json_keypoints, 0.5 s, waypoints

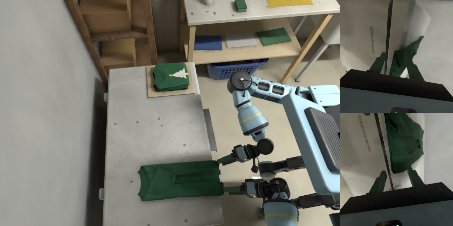R 496 -73 856, 85 12 -51, 50 7 86, 56. L 491 60 858, 85 -13 -50, 50 -6 86, 57. Base. Camera 742 225 1940, -2 -48 -88, -100 9 -3
{"right": {"points": [393.2, -86.8, 917.1, 476.3, -75.7, 823.2, 514.7, -70.1, 888.7]}, "left": {"points": [388.2, 76.0, 918.3, 509.8, 57.8, 891.0, 471.6, 62.5, 824.9]}, "base": [0.0, 0.0, 0.000]}

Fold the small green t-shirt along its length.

{"right": {"points": [403.7, -86.8, 913.8, 485.0, -75.8, 816.8, 527.0, -69.6, 888.3]}, "left": {"points": [399.0, 76.0, 915.4, 522.1, 57.5, 890.6, 480.8, 62.6, 819.3]}, "base": [0.3, -0.1, 0.000]}
